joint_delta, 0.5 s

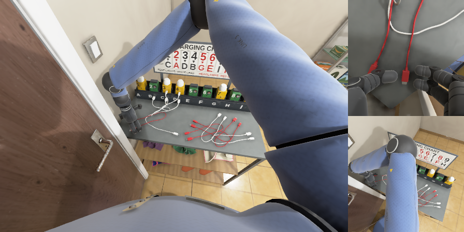R joints 105 -12 -122 98 -53 10 -18, 580 270 23, -1 0 -100, -80 -60 1, 33, tips 0 -28 158, 15 27 160, -15 27 160. Torso joints 706. Base. Camera 132 2 715, 62 2 -79, 3 -100 0

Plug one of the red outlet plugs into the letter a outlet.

R492501502497495494492498t500502500i500497500m500498500 T499 B500500500
